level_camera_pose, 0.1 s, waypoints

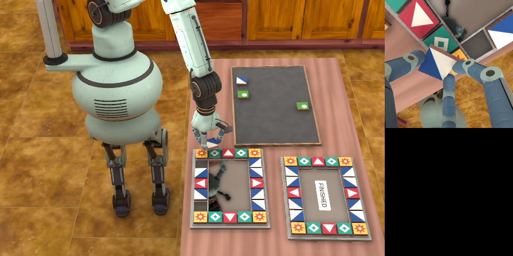R -5 1282 1270, -2 100 0, -93 -2 -36, 32, tips 0 -44 146, 12 7 146, -12 7 146. Base. Camera 2104, -3 69 72, 100 4 0
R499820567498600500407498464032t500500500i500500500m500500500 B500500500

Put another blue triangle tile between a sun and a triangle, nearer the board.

R496821563498600499404498473018t500509498i499494498m502495498 B499500500
